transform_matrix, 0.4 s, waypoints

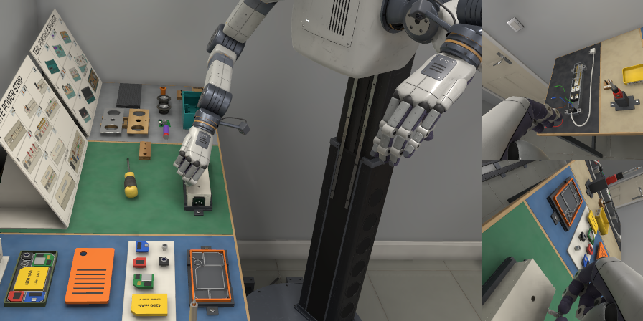R 401 -141 61, 37 -23 -90, 53 85 1, 0, tips 17 35 106, 19 54 108, 6 44 69, -10 41 61, -21 40 55. L 429 455 466, 0 0 -100, -100 0 0, 96, tips 15 12 123, 21 -106 124, 4 -106 125, -13 -107 122, -28 -104 102. Base. Camera 1131 881 846, -58 -65 -49, -78 62 10
right matrix: -0.761 0.532 0.371 0.401 0.481 0.846 -0.227 -0.141 -0.435 0.006 -0.900 0.061; gripper: 0.000; thumb: 0.017 0.035 0.106; index: 0.019 0.054 0.108; middle: 0.006 0.044 0.069; ring: -0.010 0.041 0.061; little: -0.021 0.040 0.055
left matrix: -0.001 -1.000 0.000 0.429 -1.000 0.001 0.000 0.455 0.000 0.000 -1.000 0.466; gripper: 0.096; thumb: 0.015 0.012 0.123; index: 0.021 -0.106 0.124; middle: 0.004 -0.106 0.125; ring: -0.013 -0.107 0.122; little: -0.028 -0.104 0.102
base: 0.000 0.000 0.000

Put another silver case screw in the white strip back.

right matrix: -0.727 0.525 0.444 0.387 0.447 0.851 -0.276 -0.131 -0.522 -0.002 -0.853 0.059; thumb: 0.018 0.037 0.105; index: 0.020 0.052 0.107
left matrix: -0.001 -1.000 0.000 0.428 -1.000 0.001 0.000 0.455 0.000 0.000 -1.000 0.466
